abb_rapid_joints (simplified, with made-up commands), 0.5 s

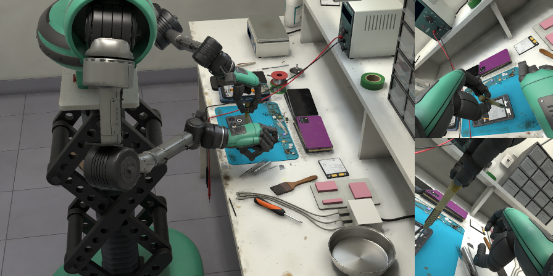R joints -7 32 -49 108 112 50 -86, 398 -94 815, 62 1 -79, 79 2 62, 16, tips 17 25 106, 17 68 107, 6 44 74, -10 41 66, -21 39 60. L joints 27 18 -67 118 -9 -106 78, 356 5 893, 2 4 -100, -96 -27 -3, 5, tips 15 -38 124, 24 -57 125, 7 -58 125, -10 -43 56, -22 -42 51. Torso joints 340. Base. Camera 75 -1509 1888, 9 81 -58, 99 -12 -1
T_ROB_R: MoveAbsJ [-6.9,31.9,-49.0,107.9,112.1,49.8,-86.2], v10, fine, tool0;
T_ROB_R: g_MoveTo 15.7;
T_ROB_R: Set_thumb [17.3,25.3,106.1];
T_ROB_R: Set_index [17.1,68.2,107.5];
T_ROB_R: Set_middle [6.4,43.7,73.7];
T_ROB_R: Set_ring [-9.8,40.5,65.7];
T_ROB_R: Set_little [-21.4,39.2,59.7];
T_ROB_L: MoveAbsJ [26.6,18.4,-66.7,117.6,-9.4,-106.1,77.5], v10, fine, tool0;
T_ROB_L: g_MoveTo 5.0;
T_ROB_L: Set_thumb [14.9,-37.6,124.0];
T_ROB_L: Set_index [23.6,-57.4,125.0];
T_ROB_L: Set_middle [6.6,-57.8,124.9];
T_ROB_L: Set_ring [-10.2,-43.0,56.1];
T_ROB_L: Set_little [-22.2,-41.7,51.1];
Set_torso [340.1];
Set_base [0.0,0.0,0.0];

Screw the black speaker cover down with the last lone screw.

T_ROB_R: Set_thumb [17.4,24.8,106.7];
T_ROB_R: Set_index [17.3,68.3,107.9];
T_ROB_R: Set_middle [6.4,43.7,73.8];
T_ROB_R: Set_ring [-9.8,40.6,65.9];
T_ROB_R: Set_little [-21.3,39.4,59.5];
T_ROB_L: MoveAbsJ [26.5,18.8,-66.6,117.7,-9.4,-105.8,77.4], v10, fine, tool0;
T_ROB_L: g_MoveTo 0.0;
T_ROB_L: Set_thumb [16.0,-45.9,121.2];
T_ROB_L: Set_index [22.9,-52.4,123.1];
T_ROB_L: Set_middle [5.8,-53.8,122.8];
T_ROB_L: Set_ring [-10.3,-43.2,56.0];
T_ROB_L: Set_little [-21.6,-41.9,51.8];
Set_base [-0.1,0.0,0.0];
